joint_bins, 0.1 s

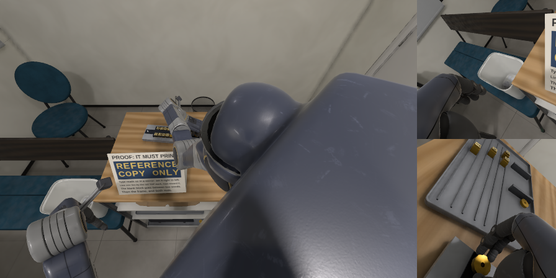R joints 25 42 22 36 -48 -93 118, 387 -537 40, 0 0 -100, -89 -45 0, 21, tips 14 28 124, 24 64 126, 6 63 125, -10 43 56, -22 42 51. L joints -34 17 -6 109 -21 -95 33, 430 3 229, 0 0 -100, -100 0 0, 96, tips 15 12 123, 21 -106 124, 4 -106 125, -13 -107 122, -28 -104 102. Torso joints 720. Base. Head -62 54. Camera 69 -67 771, 27 -52 -81, -88 -47 0

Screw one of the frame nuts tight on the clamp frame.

124 112 121 152 131 140 96 68 128 127 128 128 129 128 128 130 128 128 128 128 128 128 128 128 128 128 128 128 128 128 255 128 128 128 128 128 128 128 128 128 128 128 128 128 128 128 128 128 128 128 128 128
